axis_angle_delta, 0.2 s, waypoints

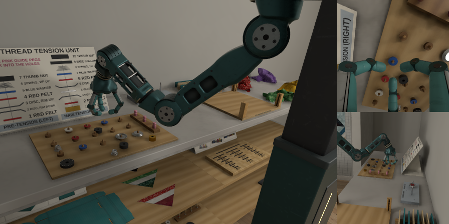R 532 240 55, 0 0 -100, -99 14 0, 33, tips 0 -25 137, 21 12 136, -21 12 137. Base. Camera -279 596 431, 71 -59 -37, -61 -79 9

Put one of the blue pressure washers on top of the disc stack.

position: 0.0 -0.1 -0.8; gripper: 3.2; thumb: 0.0 0.0 0.0; index: 0.0 0.0 0.0; middle: 0.0 0.0 0.0
base: 0.0 0.0 0.0
